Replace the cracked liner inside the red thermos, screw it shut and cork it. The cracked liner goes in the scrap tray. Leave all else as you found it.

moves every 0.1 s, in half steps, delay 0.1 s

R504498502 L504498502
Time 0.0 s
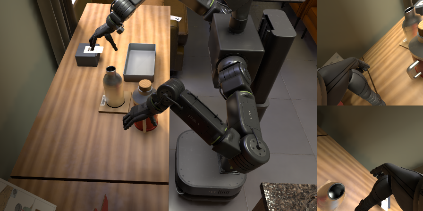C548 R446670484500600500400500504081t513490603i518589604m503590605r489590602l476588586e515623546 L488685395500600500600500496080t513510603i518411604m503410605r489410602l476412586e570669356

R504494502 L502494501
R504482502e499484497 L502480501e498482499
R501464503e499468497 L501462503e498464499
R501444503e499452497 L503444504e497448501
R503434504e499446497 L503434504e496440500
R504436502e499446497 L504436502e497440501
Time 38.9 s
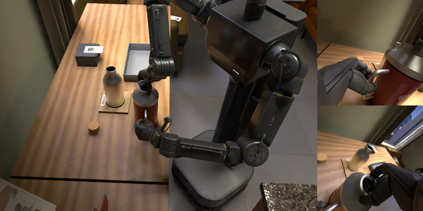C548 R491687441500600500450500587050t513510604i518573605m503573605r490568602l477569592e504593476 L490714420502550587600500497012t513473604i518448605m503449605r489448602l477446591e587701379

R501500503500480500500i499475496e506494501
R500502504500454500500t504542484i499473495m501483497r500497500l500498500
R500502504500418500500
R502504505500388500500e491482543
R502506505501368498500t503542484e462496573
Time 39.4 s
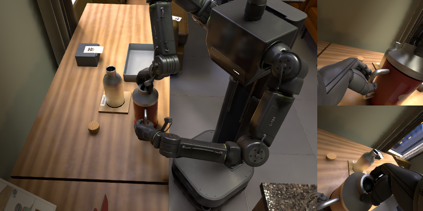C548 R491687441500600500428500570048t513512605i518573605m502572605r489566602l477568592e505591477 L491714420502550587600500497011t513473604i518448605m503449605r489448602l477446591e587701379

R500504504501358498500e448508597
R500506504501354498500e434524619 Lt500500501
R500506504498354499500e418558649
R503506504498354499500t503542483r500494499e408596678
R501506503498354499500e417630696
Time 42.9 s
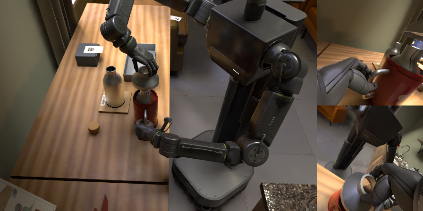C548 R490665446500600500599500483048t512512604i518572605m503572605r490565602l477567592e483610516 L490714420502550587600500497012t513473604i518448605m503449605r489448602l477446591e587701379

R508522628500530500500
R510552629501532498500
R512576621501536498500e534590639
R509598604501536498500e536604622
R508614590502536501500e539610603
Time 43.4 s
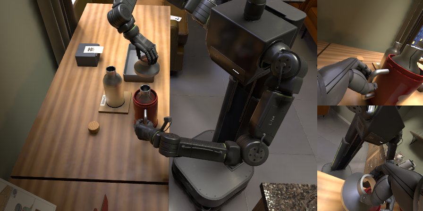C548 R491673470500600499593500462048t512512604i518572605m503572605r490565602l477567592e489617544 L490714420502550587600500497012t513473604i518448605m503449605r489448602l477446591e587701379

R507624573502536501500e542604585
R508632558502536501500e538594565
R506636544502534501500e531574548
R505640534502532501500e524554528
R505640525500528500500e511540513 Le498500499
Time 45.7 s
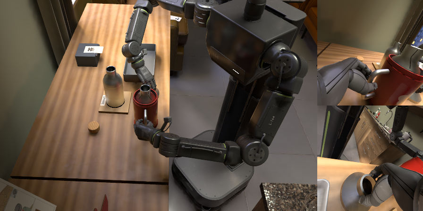C548 R492728487500600500570500428054t514509604i518575605m504575606r490567602l477569592e496646560 L490714420502550587600500497012t513473604i518448605m503449605r489448602l477446591e587701379

R504420493500504500500t499488500i500510500m500510500r500513500l500510498
R503398481502506501500t499490500i499507500m500507500l500508498
R502382470502508501500t499496500i499501500m500502500r500506500l500504498
R501376455500508500500i500496500m500498500
R501374446500510500500t500501500i500496500m500496500
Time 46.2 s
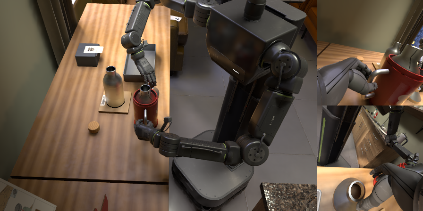C548 R492713484499600500568500426074t513497604i518584606m503584606r489580602l477580590e499644564 L490714420502550587600500497012t513473604i518448605m503449605r489448602l477446591e587701379

R500378435500510500500
R502382427501510498500e463464458
R501392415501510498500e453454444
R501402403500512500500e447454429
R501424390500512500500e442452411
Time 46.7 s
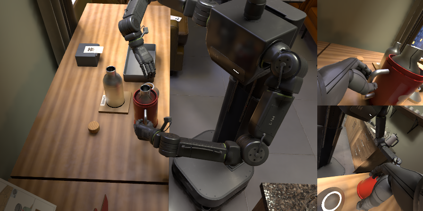C548 R491689472500600500562500422069t513498604i518580606m503580606r489581602l477578591e494638559 L490714420502550587600500497012t513473604i518448605m503449605r489448602l477446591e587701379

R501444381498510499500
R501472381498508499500
R501494390497506501500
R501508415
R503514443497504501500
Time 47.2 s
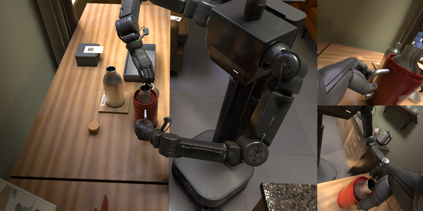C548 R491678449500600501557501418069t513498604i518580606m503580606r489581602l477578591e484630540 L490714420502550587600500497012t513473604i518448605m503449605r489448602l477446591e587701379

R502510470
hold
hold
R503500499
hold
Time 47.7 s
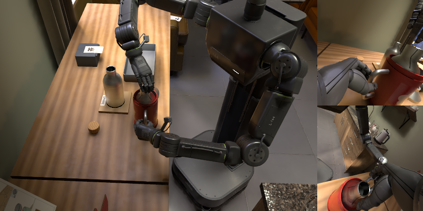C548 R491680442500600500556500417069t513498604i518580606m503580606r489581602l477578591e481630533 L490714420502550587600500497012t513473604i518448605m503449605r489448602l477446591e587701379

hold
R504508500t500505500i500496500m500496500r500494500l500495501
R504518500l500495501
R504536500t500505500m500496500l500495501
R503550499t500505500i500497500m500496500r500495500l499498499e495512488
R502550501t500505500i500497500m500495500r500495500e496512491
R502540501t500505500i500497500r500495500
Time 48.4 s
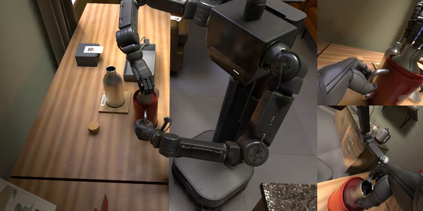C548 R491685441500600500556500417059t513504605i518576606m504576606r489574602l478570593e481631533 L490714420502550587600500497012t513473604i518448605m503449605r489448602l477446591e587701379

Rt500504500i500497500m500495500r500495500l500498499
Rt500504500i500496500m500495500r500495500l500495500
R503502499t500504500m500495500r500495500l500494500
Rt500504500i500496500m500494500r500495500l500494500
Rt500504500i500496500m500494500r500495500l500494500
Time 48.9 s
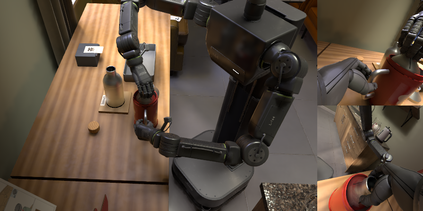C548 R491690442500600500556500417046t513510605i517571606m504568606r490566602l477566592e480632532 L490714420502550587600500497012t513473604i518448605m503449605r489448602l477446591e587701379

Rt500504500i500496500m500494500r500495500l500494500
Rt500504500i500495500m500499500r500495500l500495500
Rt500499500i500495500m500500499r500495500l500495500
Ri500494500r500495500l500495500
Rt500505499i500498499m500497499r500499500l500502500
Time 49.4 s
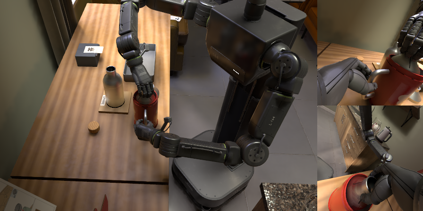C548 R491690441500600500556500417038t513514605i517565606m503565606r490559602l477557592e480633532 L490714420502550587600500497012t513473604i518448605m503449605r489448602l477446591e587701379

Rt501516497i500495499m500495499l500504500
Rt501520496i500494498m500494499
R502492501t501517497i500492499
R504482502i500491498m500493498
R504462500502502501500t501515497
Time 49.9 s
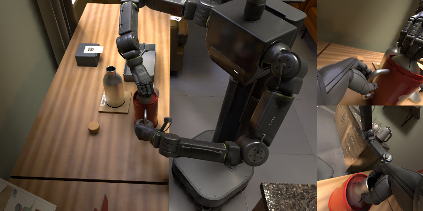C548 R491690441500600500556500417035t513516604i518564605m503564605r490558602l477559592e480633532 L490714420502550587600500497012t513473604i518448605m503449605r489448602l477446591e587701379

R504438500502504501500t501517496i499489498m500492498
R503412499500510500500t501520495i499489498m501491498
R503386499500514500500t501522495i499488498
R503368499500518500500e513448509
R504360500500520500500e516442508
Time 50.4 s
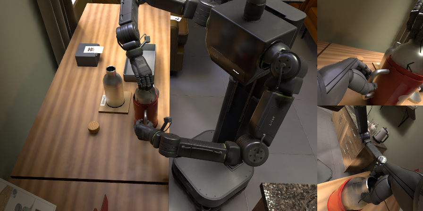C548 R491678441500600500552500415035t513516604i518564605m503564605r490558602l477559592e481628534 L490714420502550587600500497012t513473604i518448605m503449605r489448602l477446591e587701379

R504358500500524500500e518440505
R504358500500526500500e519444503
R503368508500524500500e520450506
R501386525500522500500
R498418551500522500500
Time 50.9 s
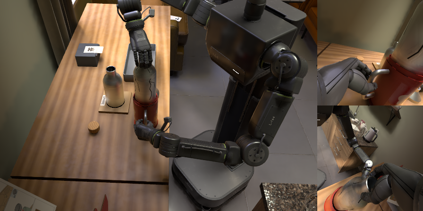C548 R491650442500600500538500407035t513517605i518564605m503564606r490558602l477559592e485617535 L490714420502550587600500497012t513473604i518448605m503449605r489448602l477446591e587701379

R494454580500524500500
R491490604500526500500
R488520618500528500500
R487540624500528500500
R487554624502528501500
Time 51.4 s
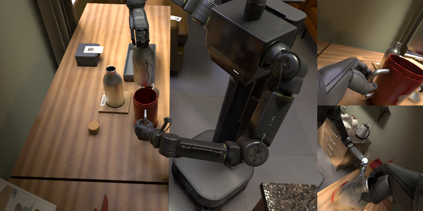C548 R489641457500600499521499402035t513517605i518564605m503564606r490558602l477559592e491620549 L490714420502550587600500497012t513473604i518448605m503449605r489448602l477446591e587701379

R489558625503530499500
R489562625503530499500
R489562625503530499500
R490562623502528501500i499487498m501490497
R488562622502526501500
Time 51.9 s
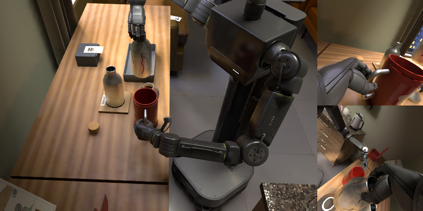C548 R486653482500600499501499400035t513517605i518564605m503564606r490558602l477559592e506639570 L490714420502550587600500497012t513473604i518448605m503449605r489448602l477446591e587701379

R488562622500526500500e612568554
R489562625501524498500e621542549
R489562625503524499500e627514546
R491558622502522501500e621492536
R491552613504518502500e605478528
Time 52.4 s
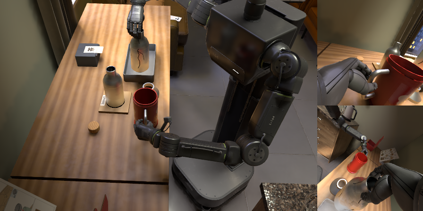C548 R482666507501600499483499402035t513517605i518564606m503564606r490558602l477559592e529652581 L490714420502550587600500497012t513473604i518448605m503449605r489448602l477446591e587701379

R492542593504514502500e585470519
R494530569504510502500e555472511
R496518543502506501500e533478506
hold
hold
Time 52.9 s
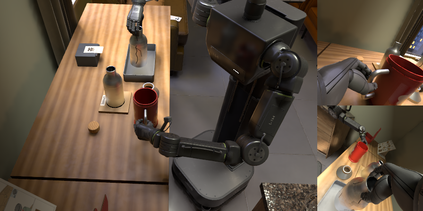C548 R480675525500600500473500404035t513517605i518564606m503564606r490558602l477559592e546647585 L490714420502550587600500497012t513473604i518448605m503449605r489448602l477446591e587701379

R504498502
hold
hold
hold
hold
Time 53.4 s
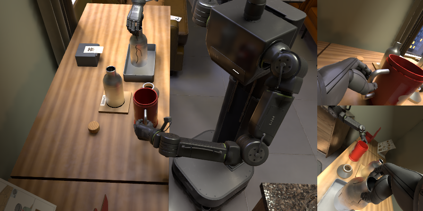C548 R480675526500600500473500404035t513517605i518564606m503564606r490558602l477559592e546647586 L490714420502550587600500497012t513473604i518448605m503449605r489448602l477446591e587701379

R504496497
R505494496
hold
hold
hold
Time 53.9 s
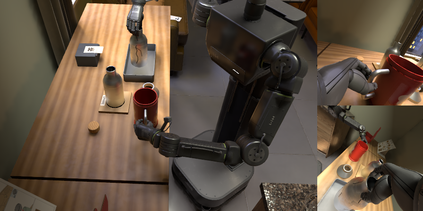C548 R480675526500600500472500404035t513517605i518564606m503564606r490558602l477559592e546647586 L490714420502550587600500497012t513473604i518448605m503449605r489448602l477446591e587701379

R503508499
R503524499e508488502
R504550500e512482502
R504568500
R504572500
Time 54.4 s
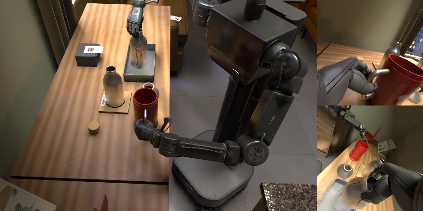C548 R480679526500600500473500404035t513517605i518564606m503564606r490558602l477559592e547645586 L490714420502550587600500497012t513473604i518448605m503449605r489448602l477446591e587700379

R504562500
R503546499
R503532499
R503518499
hold
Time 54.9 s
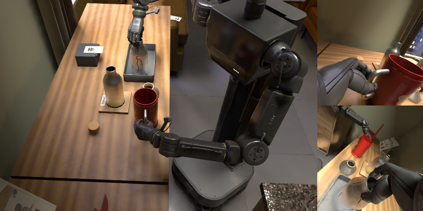C548 R480691526500600500473500404035t513517605i518564606m503564606r490558602l477559592e548644586 L490714420502550587600500497012t513473604i518448605m503449605r489448602l477446591e587700379

hold
hold
Rt501516496i499491498m501492497
R503498499t500506499i500497499m500497499
Rt500499500i500501500m500501500
Rt500499500i500502500m500502500r500502500l500502500
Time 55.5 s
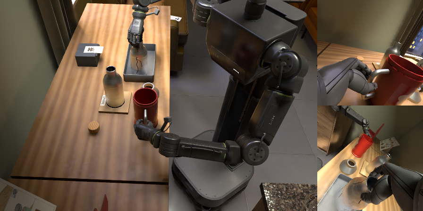C548 R480692526500600500473500404036t513515605i518564605m503564605r490558602l477559592e548644586 L490714420502550587600500497012t513473604i518448605m503449605r489448602l477446591e587700380

R504496500t500499500i500502500m500502500r500503500l500503500
R504494500t500498500i500502500m500502500r500504500l500504500
R504484500t500494500i500505500m500505500r500507500l500507500
R503470499t500489500i500510500m500511500r500514500l500514500
R501442498i500508500r500514500l500513499
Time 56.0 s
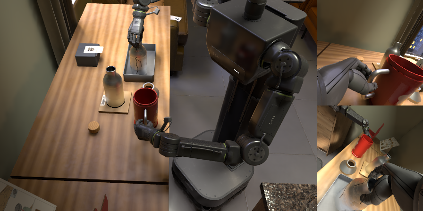C548 R480691526500600500473500404045t513511605i518569605m503569605r489564602l477566592e548644586 L490714420502550587600500497012t513473604i518448605m503449605r489448602l477446591e587700380

R499416493m500505500
R493400478r500504500
R484400460m500499500e449476494 Le500502500
R470418432e422474489
R458444408
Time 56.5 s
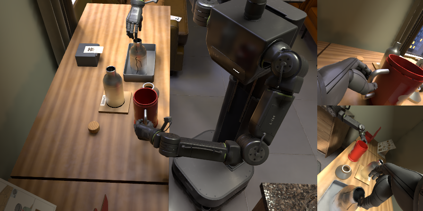C548 R478674522500600500473500404060t513503605i518575605m503576605r489576602l477574592e545642586 L490714420502550587600500497012t513473604i518448605m503449605r489448602l477446591e587700380

R448474387
R444498378
R441516375
R441530375
R441538375
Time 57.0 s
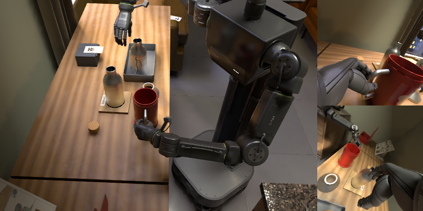C548 R467671500500600500473500404060t513503605i518576605m503576605r489576602l477574592e522639579 L490714420502550587600500497012t513473604i518448605m503449605r489448602l477446591e587701379

R443542376
R447544385
R453540395
R465532421
R476520442
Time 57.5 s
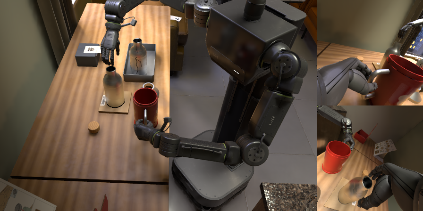C548 R456679477501600500473500404060t513503605i518576605m503576605r489576602l477574592e500642564 L490714420502550587600500498012t513473604i518448605m503449605r489448602l477446591e587701379

R489512469
hold
hold
hold
hold
R501506498t500505500i500495500m500495500r500495500l500497500
